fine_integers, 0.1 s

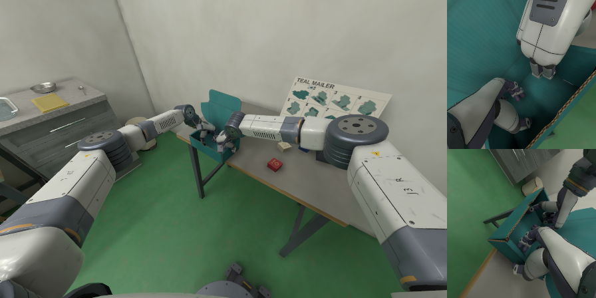R 660 39 836, 20 -34 -92, 52 83 -19, 34, tips 15 23 124, 23 73 126, 6 70 125, -10 41 65, -21 39 59. L 726 154 818, -3 2 -100, -66 75 3, 44, tips 14 -17 125, 24 -77 126, 6 -76 125, -10 -40 67, -22 -39 59. Base. Head 6 44. Camera 127 9 1343, 72 8 -69, 11 -99 0
66014,3851,83615,7381,27260,-4042,3355,1512,2304,12437,2342,7271,12564,650,7047,12502,-1031,4091,6514,-2134,3922,5928,72647,15376,81837,11058,-29162,-412,4433,1449,-1727,12479,2395,-7696,12558,611,-7623,12527,-1012,-4047,6655,-2154,-3871,5931,0,0,0,1112,7612

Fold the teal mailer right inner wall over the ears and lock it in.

66210,3874,83212,7379,27300,-4069,3280,1499,2337,12432,2358,7179,12559,647,7055,12498,-1032,3990,6603,-2164,3927,5861,72348,15695,79858,10911,-28917,-976,4862,1457,-1734,12481,2291,-7473,12586,802,-8793,12876,-1017,-4066,6650,-2131,-3864,5934,15,-9,-1,1120,7599
